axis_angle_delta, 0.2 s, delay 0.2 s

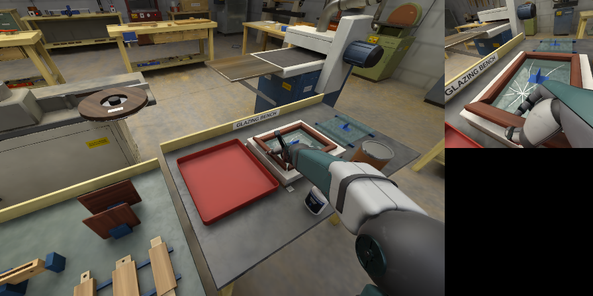R 452 605 84, -20 69 -69, 98 7 -21, 9, tips 16 30 124, 15 64 125, 7 45 62. Base. Head 59 43. Camera -17 244 622, 38 62 -68, 85 -52 0

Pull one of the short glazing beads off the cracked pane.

position: -0.1 0.1 -0.4; rotation: -0.61 -0.60 -0.52 0.2; gripper: 1.3; thumb: 0.0 -0.4 0.0; index: 0.0 0.4 0.0; middle: 0.0 0.0 0.0
base: 0.0 0.0 0.0
